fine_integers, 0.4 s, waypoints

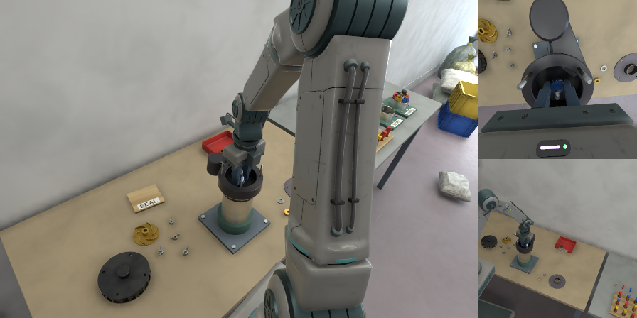R 388 -248 982, 0 1 -100, -10 -100 -1, 25. Base. Camera 65 210 1529, 45 -61 -65, -75 -66 10
38765,-24793,98160,-31324,1492,12,2545,0,0,0

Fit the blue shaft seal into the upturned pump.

38703,-24871,96456,-31319,1493,13,0,4,0,-3
